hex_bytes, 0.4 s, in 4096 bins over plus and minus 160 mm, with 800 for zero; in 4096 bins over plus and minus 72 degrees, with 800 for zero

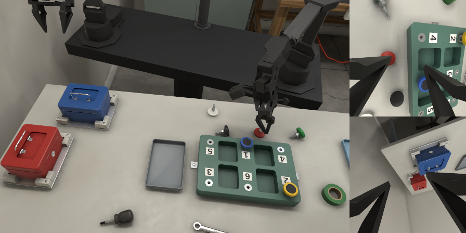R -413 515 795, -3 84 -54, 99 -6 -15, 66. L 311 659 494, 18 93 -33, -38 -24 -89, 60. Camera 748, 2 78 62, 100 -2 0

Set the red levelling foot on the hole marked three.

8008008008008008000006F360782D7FE9D2A6C178
